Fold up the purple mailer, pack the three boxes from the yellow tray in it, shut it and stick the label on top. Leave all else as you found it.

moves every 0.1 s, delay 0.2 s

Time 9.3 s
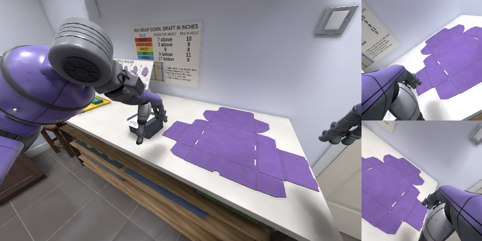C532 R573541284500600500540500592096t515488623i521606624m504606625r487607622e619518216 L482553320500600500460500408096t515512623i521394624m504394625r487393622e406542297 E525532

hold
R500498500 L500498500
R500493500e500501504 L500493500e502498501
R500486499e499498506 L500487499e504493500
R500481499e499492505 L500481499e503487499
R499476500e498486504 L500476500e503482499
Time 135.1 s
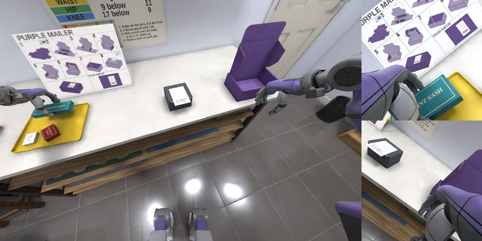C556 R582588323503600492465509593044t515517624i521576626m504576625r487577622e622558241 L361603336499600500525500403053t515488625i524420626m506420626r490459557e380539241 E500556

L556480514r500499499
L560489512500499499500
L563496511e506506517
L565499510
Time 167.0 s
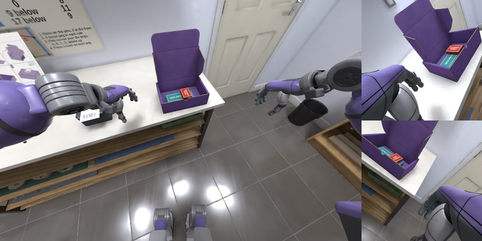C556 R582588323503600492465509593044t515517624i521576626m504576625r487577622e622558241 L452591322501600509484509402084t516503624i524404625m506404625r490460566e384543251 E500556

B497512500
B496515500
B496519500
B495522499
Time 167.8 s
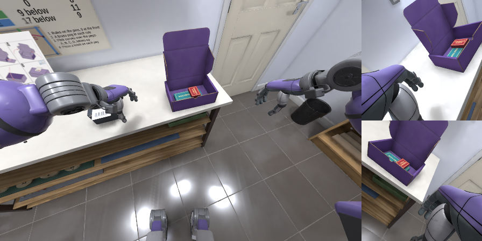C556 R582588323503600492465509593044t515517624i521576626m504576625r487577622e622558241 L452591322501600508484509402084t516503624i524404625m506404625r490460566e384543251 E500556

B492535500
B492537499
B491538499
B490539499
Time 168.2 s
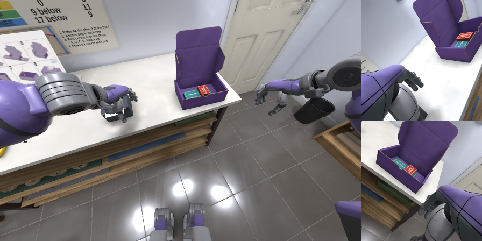C556 R582588323503600492465509593044t515517624i521576626m504576625r487577622e624558242 L452591322501600508484509402084t516503624i524404625m506404625r490460566e386543252 E500556

B490540500
B491541500
B491541499
B491541499
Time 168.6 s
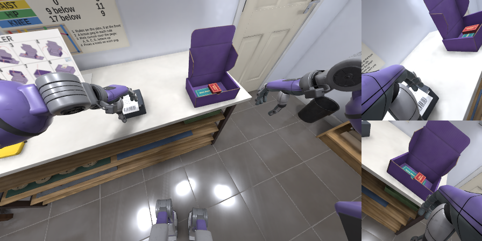C556 R582588323503600492465509593044t515517624i521576626m504576625r487577622e622558241 L452591322501600509484509402084t516503624i524404625m506404625r490460566e384543251 E500556

B490540499
B490540499
B491539499
B491538500
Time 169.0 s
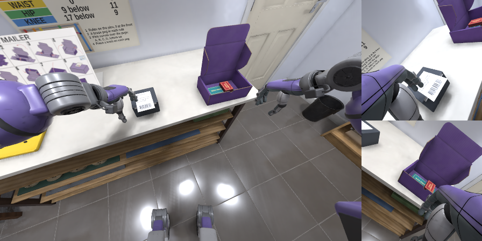C556 R582588323503600492465509593044t515517624i521576626m504576625r487577622e624558242 L452591322501600508484509402084t516503624i524404625m506404625r490460566e386543252 E500556

B491537500
B492535500
B493532499
B493531499
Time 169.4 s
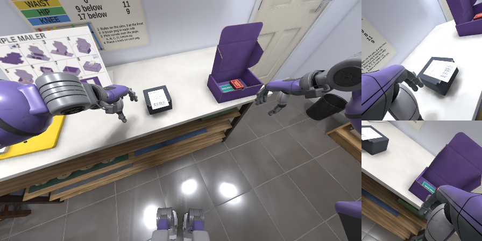C556 R582588323503600492465509593044t515517624i521576626m504576625r487577622e622558241 L452591322502600509484509402084t516503624i524404625m506404625r490460566e384543251 E500556

B493528499
B494525500
B495522500
B496519500
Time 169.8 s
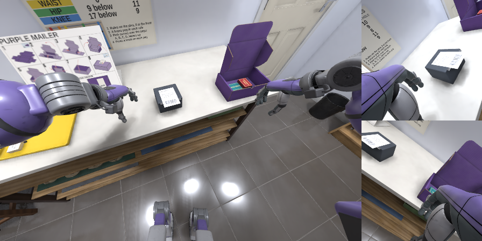C556 R582588323503600492465509593044t515517624i521576626m504576625r487577622e622558241 L452591322502600508484509402084t516503624i524404625m506404625r490460566e384543251 E500556

B496516500
B497513500
B498509500
B499505500
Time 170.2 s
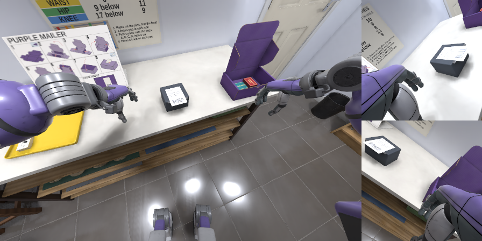C556 R582588323503600492465509593044t515517624i521576626m504576625r487577622e622558241 L452591322501600508484509402084t516503624i524404625m506404625r490460566e384543251 E500556

hold
hold
hold
hold
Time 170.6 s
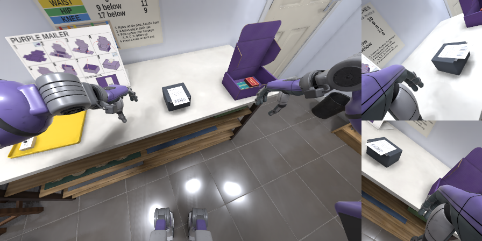C556 R582588323503600492465509593044t515517624i521576626m504576625r487577622e622558241 L452591322501600508484509402084t516503624i524404625m506404625r490460566e384543251 E500556

L495501501500499500500t499499500i500501500
L472504504499496500500m500501500
L446507508499492500500
L432506506499490500500
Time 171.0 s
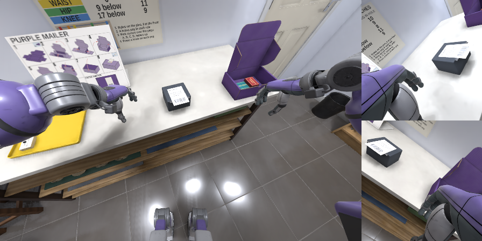C556 R582588323503600492465509593044t515517624i521576626m504576625r487577622e622558241 L447592322501600508487508401083t515502624i524404625m506404625r490460566e382542248 E500556

L428504501498490500500
L430502497498491500500
L428500496499490500500
L429500492499490500500
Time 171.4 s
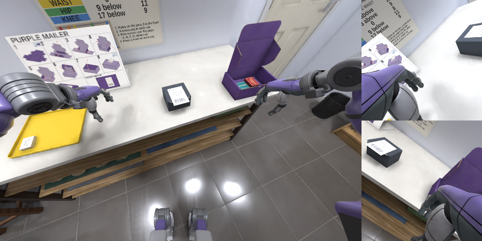C556 R582588323503600492465509593044t515517624i521576626m504576625r487577622e622558241 L419594323500600506500506400082t515502624i524405625m506404625r490460566e378532234 E500556

L431500488498490500500
L431500481498490500500
L434500477499491500500e501483473
L433501473499491500500e502485476
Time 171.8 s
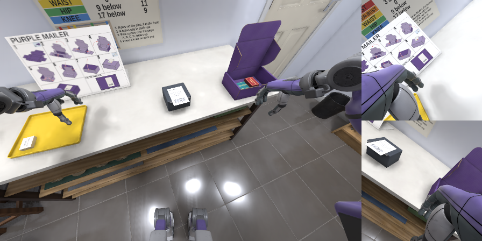C556 R582588323503600492465509593044t515517624i521576626m504576625r487577622e622558241 L386594316500600503516503401082t515502624i524405625m506404625r490460566e377523222 E500556

L435502473499491500500
L438511470498491500500
L441517469498492500500
L445526467498493500500
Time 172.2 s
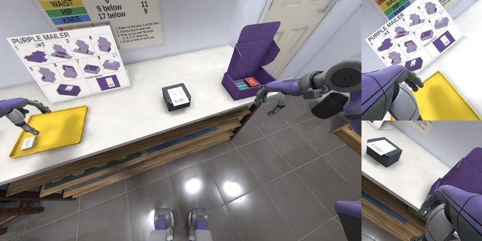C556 R582589324503600492465509593044t515517624i521576626m504576625r487577622e622558241 L360597304501600502528501404082t515502624i524405625m506404625r490460566e378518214 E500556

L452530467499493501500
L470521479
L489508492
hold
